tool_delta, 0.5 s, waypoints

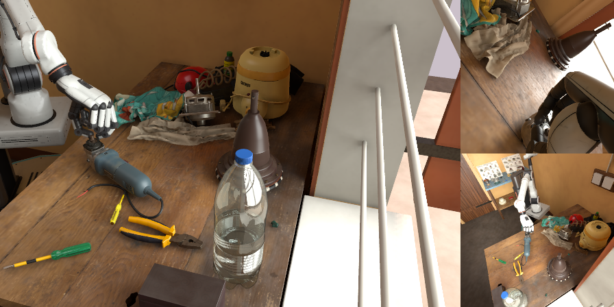R -378 683 1054, -3 96 -29, 100 2 -6, 0, tips 24 54 154, 26 80 157, 10 63 95, -14 59 85, -30 57 77. Base. Camera 1511, 2 56 83, 100 -3 0

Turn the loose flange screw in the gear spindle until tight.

R500501502483501449500t500500500i499501499m499500506r500498507l501498507 B500500500
